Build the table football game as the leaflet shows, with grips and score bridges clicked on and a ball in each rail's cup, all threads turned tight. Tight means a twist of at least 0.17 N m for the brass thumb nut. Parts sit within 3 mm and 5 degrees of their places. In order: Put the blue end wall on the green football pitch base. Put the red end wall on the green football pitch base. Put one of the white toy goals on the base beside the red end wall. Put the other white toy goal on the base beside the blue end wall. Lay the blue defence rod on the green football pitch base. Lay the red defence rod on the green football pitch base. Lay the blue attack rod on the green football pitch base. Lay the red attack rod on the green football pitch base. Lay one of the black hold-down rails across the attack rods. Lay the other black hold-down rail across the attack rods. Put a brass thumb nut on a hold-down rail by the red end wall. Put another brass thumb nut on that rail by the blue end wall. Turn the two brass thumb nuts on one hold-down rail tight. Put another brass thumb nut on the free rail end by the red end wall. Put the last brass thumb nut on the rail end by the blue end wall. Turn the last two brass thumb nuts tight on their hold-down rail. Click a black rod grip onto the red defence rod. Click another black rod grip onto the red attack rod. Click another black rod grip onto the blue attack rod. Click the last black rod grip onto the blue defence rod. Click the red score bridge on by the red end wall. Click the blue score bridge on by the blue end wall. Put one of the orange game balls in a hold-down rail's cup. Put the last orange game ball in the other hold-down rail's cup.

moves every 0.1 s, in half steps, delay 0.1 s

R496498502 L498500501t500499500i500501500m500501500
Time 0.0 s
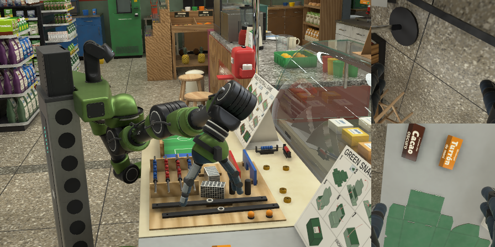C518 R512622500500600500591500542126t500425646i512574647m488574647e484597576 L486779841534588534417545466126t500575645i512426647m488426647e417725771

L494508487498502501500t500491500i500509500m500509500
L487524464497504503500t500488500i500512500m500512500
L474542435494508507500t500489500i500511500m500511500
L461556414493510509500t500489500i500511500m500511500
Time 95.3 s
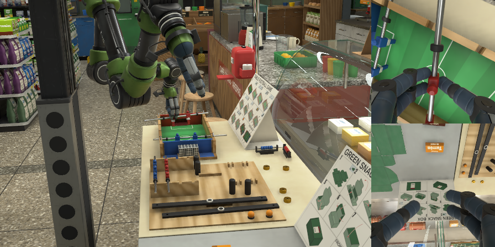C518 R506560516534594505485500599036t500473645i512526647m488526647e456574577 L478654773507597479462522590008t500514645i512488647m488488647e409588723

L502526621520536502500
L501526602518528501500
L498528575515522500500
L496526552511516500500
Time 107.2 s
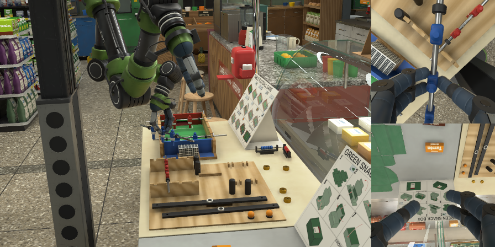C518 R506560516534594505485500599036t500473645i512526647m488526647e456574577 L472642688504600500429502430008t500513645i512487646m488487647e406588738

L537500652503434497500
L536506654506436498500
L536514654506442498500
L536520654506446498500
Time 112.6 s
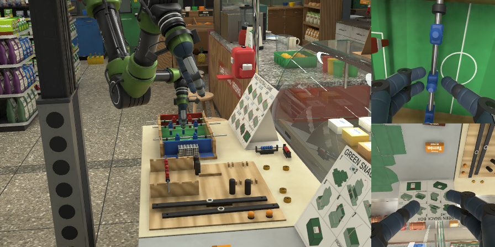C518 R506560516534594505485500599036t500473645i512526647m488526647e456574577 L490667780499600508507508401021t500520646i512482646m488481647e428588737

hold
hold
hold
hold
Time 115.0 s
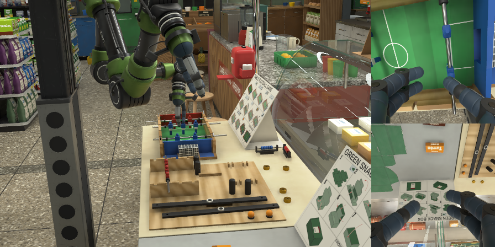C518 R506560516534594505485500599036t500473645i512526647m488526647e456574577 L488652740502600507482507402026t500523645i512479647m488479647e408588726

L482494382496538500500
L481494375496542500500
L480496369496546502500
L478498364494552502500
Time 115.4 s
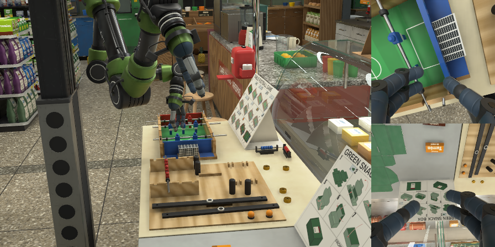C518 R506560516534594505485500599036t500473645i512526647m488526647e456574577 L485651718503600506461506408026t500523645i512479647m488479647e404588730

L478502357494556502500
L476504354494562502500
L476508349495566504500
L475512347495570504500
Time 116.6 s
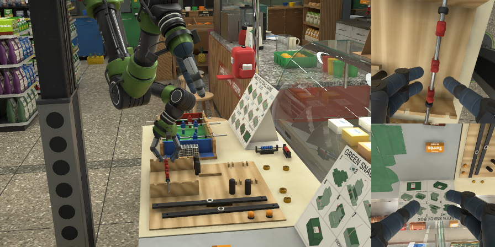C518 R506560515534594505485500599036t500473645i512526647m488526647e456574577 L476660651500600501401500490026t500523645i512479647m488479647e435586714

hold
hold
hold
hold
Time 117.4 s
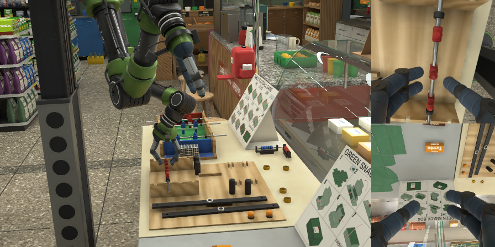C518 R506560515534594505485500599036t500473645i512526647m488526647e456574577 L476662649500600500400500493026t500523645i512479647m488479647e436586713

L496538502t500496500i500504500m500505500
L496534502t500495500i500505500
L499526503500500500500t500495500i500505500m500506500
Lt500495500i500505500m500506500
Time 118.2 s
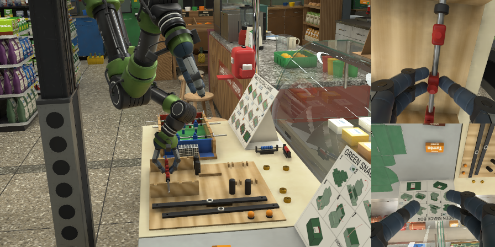C518 R506560516534594505485500599036t500473645i512526647m488526647e456574577 L476670649500600500400500492011t500515646i512487647m488487647e438585711

Lt500492497i500505498m500507497
Lt500486494i500509496m500511495
Lt500483493i500512495m500514494
hold
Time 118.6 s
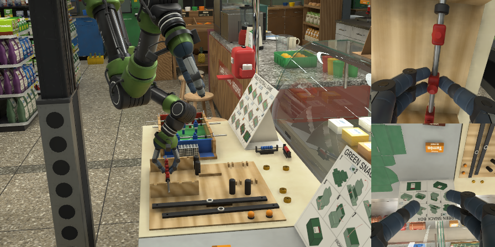C518 R506560516534594505485500599036t500473645i512526647m488526647e456574577 L476670650500600500400500492009t500514645i512488647m488488647e438585711

hold
hold
L498480501i500512495
L495458504501500497500
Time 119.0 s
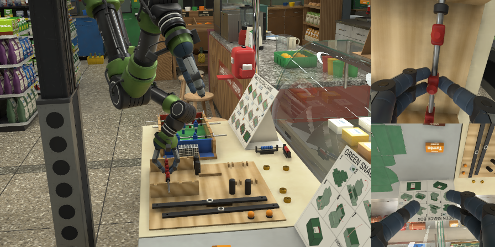C518 R506560516534594505485500599036t500473645i512526647m488526647e456574577 L476670650500600500400500492008t500514645i512488647m488488647e438585711

L482434519500502485500
L465422541501504471500
L457424577500510461500
L461432611499518457500
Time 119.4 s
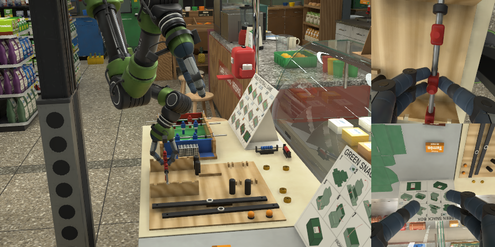C518 R506560515534594506485500599036t500473645i512526647m488526647e456574577 L474661652508600500401508493008t500513645i512488647m488488647e431588718

L474446637498528460500
L490458648496536467500
L505468653498544475500
L515474650499548483500
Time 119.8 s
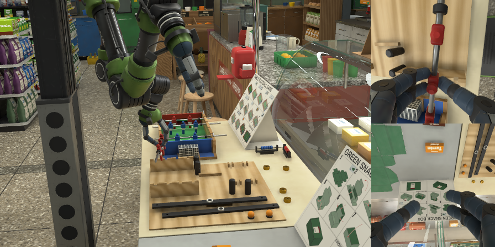C518 R506560516534594505485500599036t500473645i512526647m488526647e456574577 L469650674531595495405532507008t500513645i512488647m488488647e412588740

L521482645500550489500
L523486640501552493500
L526492635503552497500
L528496631504552500500
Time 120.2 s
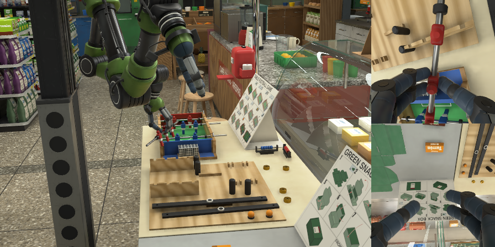C518 R506560516534594505485500599036t500473645i512526647m488526647e456574577 L473646699535592483415539534008t500513645i512488647m488488647e394584746

L532500630506554504500
L537504630509556505500
L541510630514560507500
L541514630517562508500
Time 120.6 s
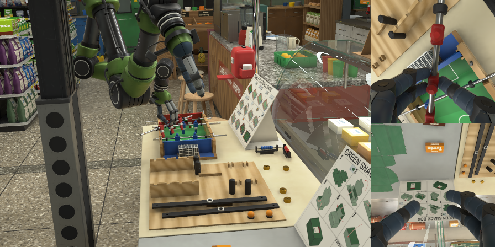C518 R506560515534594505485500599036t500473645i512526647m488526647e456574577 L479646721527593474430538561008t500513645i512488647m488488647e390584733

L542520623520562511500
L541524615522560510500
L538532599525558509500
L535538585525554509500
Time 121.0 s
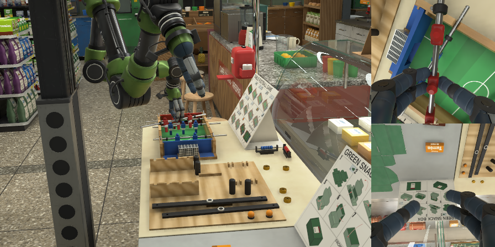C518 R506560516534594505485500599036t500473645i512526647m488526647e456574577 L486649743512596475456527586008t500513645i512488647m488488647e402587727

L528544564525546507500
L522548547521538504500
L515548529516528502500
L507544517511518500500
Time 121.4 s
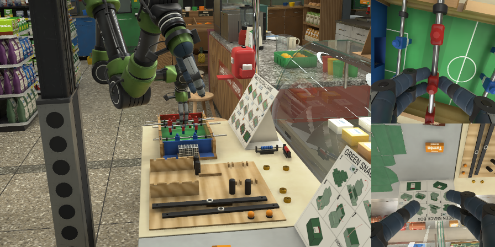C518 R506560516534594505485500599036t500473645i512526647m488526647e456574577 L491656756502599487483513598008t500513645i512488647m488488647e409588728

L501528508506510499500
hold
L499502503t500486494i500513494
hold
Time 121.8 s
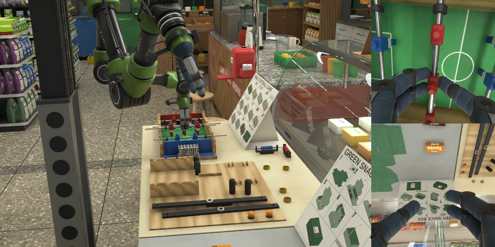C518 R506560516534594505485500599036t500473645i512526647m488526647e456574577 L492662758500600492491508599008t500513645i512488647m488488647e410589728

hold
hold
hold
L499502503
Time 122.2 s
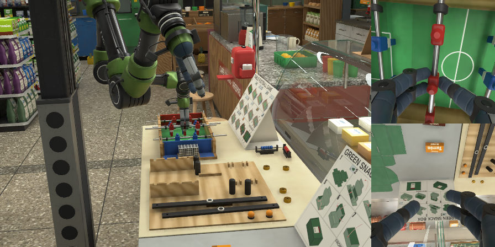C518 R506560516534594505485500599036t500473645i512526647m488526647e456574577 L492662758500600492491508599008t500514645i512488646m488488647e410589728

L497504503499500498500
L497506503497502497500
L497508503
L497510503
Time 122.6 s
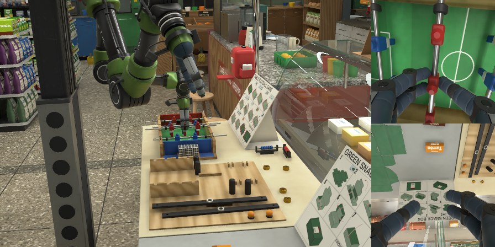C518 R506560516534594505485500599036t500473645i512526647m488526647e456574577 L492663758501600491492509599008t500514645i512488646m488488647e410588728

L499510503
L498510501
L498510501
L498510501
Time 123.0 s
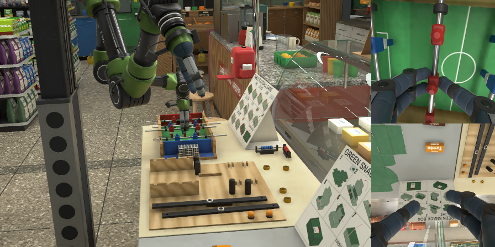C518 R506560516534594505485500599036t500473645i512526647m488526647e456574577 L492665758501600490492510599008t500514645i512488646m488488647e411589728

L499510503
L499510503
L499510503
L498508501
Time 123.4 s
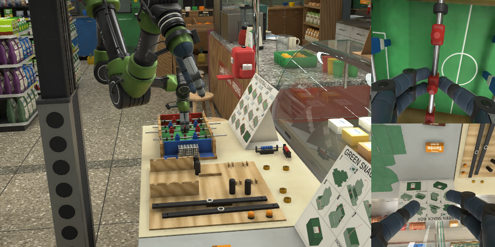C518 R506560516534594505485500599036t500473645i512526647m488526647e456574577 L492667758501600491492510599008t500514645i512488646m488488647e411589728

hold
hold
hold
hold
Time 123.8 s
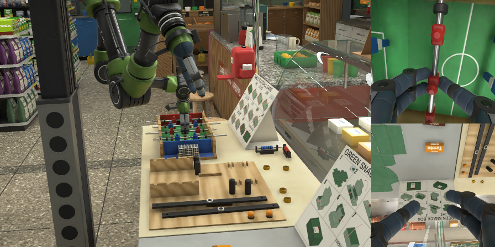C518 R506560516534594505485500599036t500473645i512526647m488526647e456574577 L492668758501600491492510599008t500514645i512488646m488488647e411589728

hold
Lt500492497i500507497m500508497
Lt500499500i500501500m500501500
Lt500501500i500499500m500499500
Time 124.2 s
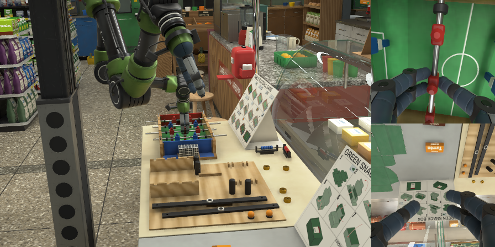C518 R506560516534594505485500599036t500473645i512526647m488526647e456574577 L492668758501600491492510599008t500514645i512488646m488488647e411589728

Lt500502500i500498500m500497500
Lt500503500i500496500m500496500
Lt500505500i500494500m500493500
Lt500505500
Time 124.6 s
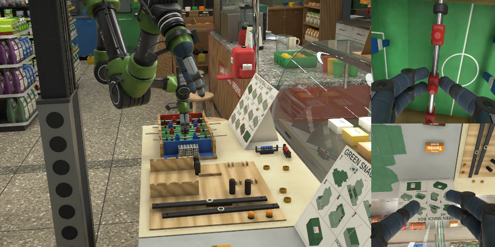C518 R506560516534594505485500599036t500473645i512526647m488526647e456574577 L492668758501600491492510599014t500517645i512485647m488485647e411589728

Lt500503500
Lm500499500
hold
hold
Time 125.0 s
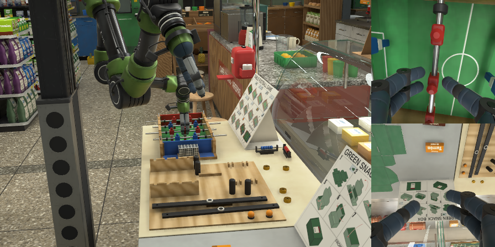C518 R506560516534594505485500599036t500473645i512526647m488526647e456574577 L492668758501600491492510599023t500521645i512480647m488480647e411589728

hold
hold
hold
Rt500497501i500502501m500502501
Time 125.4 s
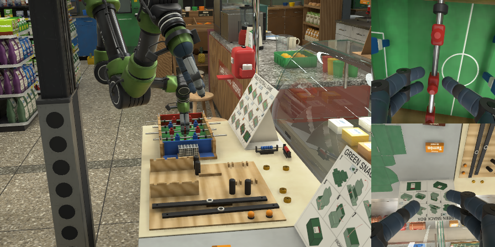C518 R506560516534594505485500599036t500473645i512526647m488526647e456574577 L492668758501600491492510599023t500521645i512480647m488480647e411589728

Rt500486504i500514503m500514503
Rt500473504i500526503m500526503
Rt500460500i500539500m500539500
Rt500468497i500535497m500535497
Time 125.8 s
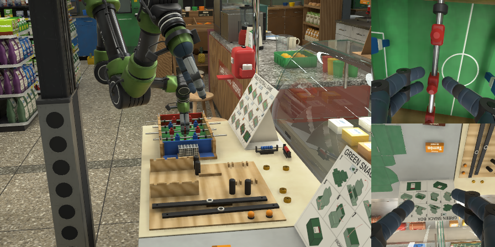C518 R506560516534594505485500599062t500460649i512539650m488539650e456574577 L492668758501600491492510599023t500521645i512480647m488480647e411589728

Rt500478496
hold
hold
hold
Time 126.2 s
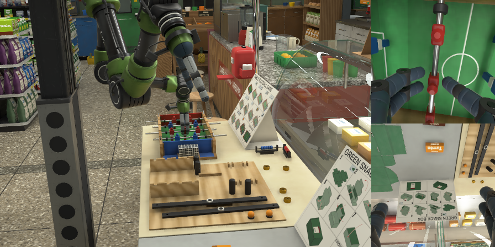C518 R506560516534594505485500599126t500426646i512573647m488573647e456574577 L492668758501600491492510599023t500521645i512480647m488480647e411589728

hold
hold
hold
hold
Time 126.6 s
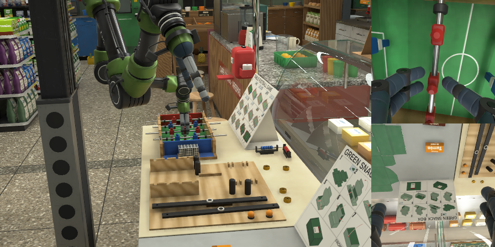C518 R506560516534594505485500599126t500424646i512573647m488573647e456574577 L492668758501600491492510599023t500521645i512480647m488480647e411589728

R498508510t500509500i500492500m500492500 L498478505
R500520520t500512500i500489500m500489500 L498454510
R501536532499500503500t500510499i500489499m500489499 L494426527498500496500
R501548543500500504500t500510499i500490499m500490499 L491406545499500494500t500504500i500496500m500496499
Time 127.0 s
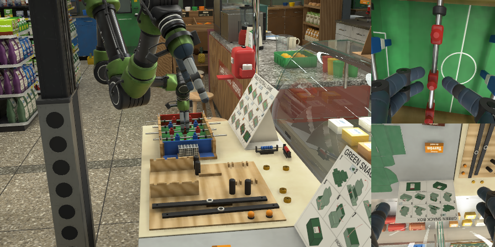C518 R506562517534594505485500599117t500432646i512566647m488566647e455575578 L492665759502600491492509599023t500521645i512480647m488480647e410589728

R503562553499502507500t500511500i500489500m500489500 L485390567502500490500t500506500i500494500m500494499
R503574562499502507500t500512500i500488500m500488500 L483382586504502489500
R506582569499502507500t500511500i500488500m500488500 L481378597504502489500m500497500
R506586574499502507500t500511498i500488496m500488496 L481380602504502489500
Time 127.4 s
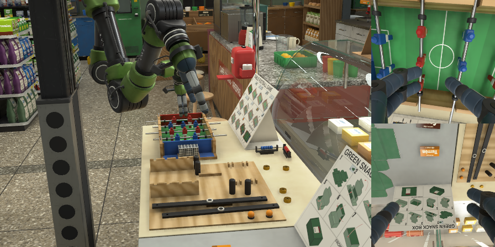C518 R507572525531595505486500599090t500445646i512552647m488552647e452581589 L491646769507599491493509599033t500526645i512476647m488475646e407588725

R507588576499502507500t500511492i500488490m500488490 L480382605504500489500
R507588577499500509500t500512487i500487485m500487485 L479382607506500489500
R507588577499500509500t500512486i500489488m500489488 L480382609506500489500
R507588576499502509500t500512491i500490493m500490493 L480384609506502489500
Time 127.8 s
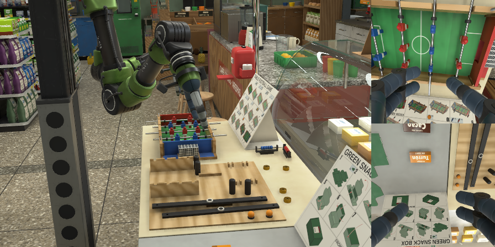C518 R508588538526596504487500599058t500460639i512535637m488535637e445587604 L487625787514599493494507600035t500527645i512474647m488474646e413589725

R505588576499502509500t500511496i500492498m500492498 L480386609504502489500
R505588576499502509500t500504497i500497499m500497499 L478386610503500488500
R507588576499502509500t500503500i500497500m500497500 L480386609503500488500
R507588576499502509500t500506498i500496499m500496499 L480386609505500487500
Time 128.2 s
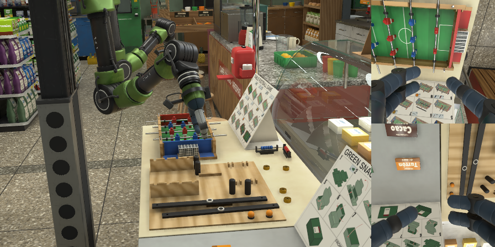C518 R509604552521598503488500599035t500473629i512525631m488525631e436589616 L484604807521598496496505600035t500527645i512474647m488474646e423589734

R508588573499502509500t500511495i500492497m500492497 L479386607506502489500
R508590573499502507500t500501500i500499500m500499500 L479386607504502489500
R507590571499502507500i500502501m500502501 L479388603504502489500
R506590574499502509500t500495503 L481392597504500489500
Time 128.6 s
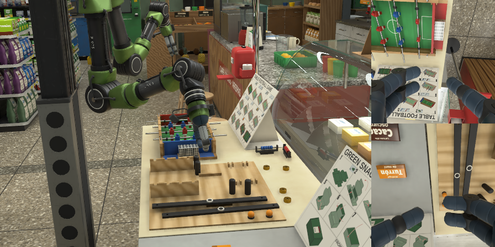C518 R511620565515599502489500599023t500481626i512520629m488520629e428589621 L481584827528596498497503600035t500527645i512474647m488474646e433585753

R507590571499502509500 L482406584503500492500
R507592571499502509500 L484420570503500492500
R506592569499502509500 L488438553
R507592567501500508500 L492452536
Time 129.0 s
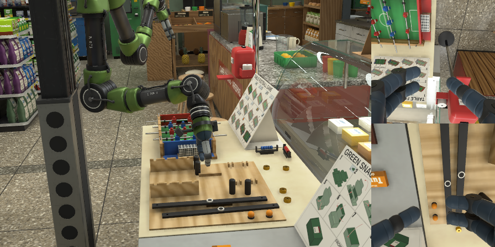C518 R512637579509600500491500600030t500476629i512523630m488523630e424589622 L478567843534594500497501600035t500527645i512474647m488474646e437578772

R505592563501500508500 L495472519
R506588559501502506500 L496486506
R505582552501502506500
R504574544501502506500
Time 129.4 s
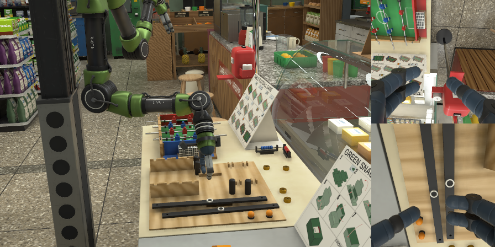C518 R513654591504600500491500600030t500476629i512523630m488523630e425589621 L477561848535594500497501600035t500527645i512474647m488474646e438574778

R502564536
R501554528501500502500
R499544518501500502500
R500532511
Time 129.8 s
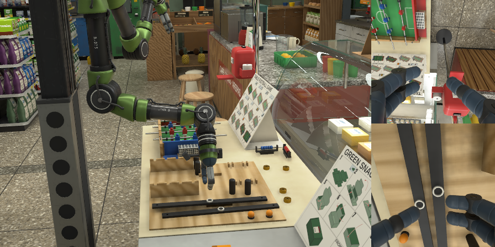C518 R514666598501600500492500600030t500476629i512523630m488523630e429589620 L477560848535594500497501600035t500527645i512474647m488474646e438574778

R500518504
hold
R497502499
hold
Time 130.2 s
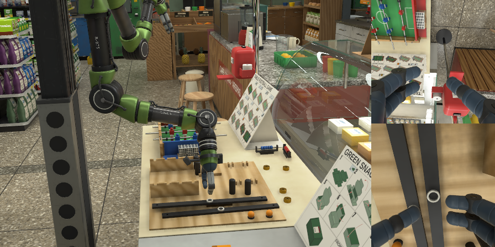C518 R514670600500600500492500600030t500476629i512523630m488523630e430589620 L477560848535594500497501600035t500527645i512474647m488474646e438574778

hold
hold
R498500496
R499502494 L498496494
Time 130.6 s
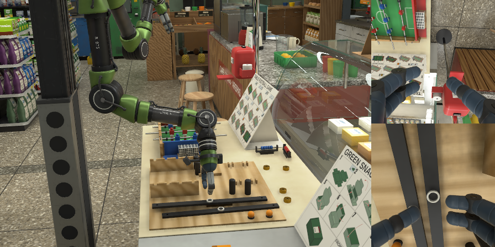C518 R514670600500600500492500600030t500476629i512523630m488523630e430589620 L477560848535594500497501600035t500527645i512474647m488474646e438574778

hold
hold
hold
L498498496
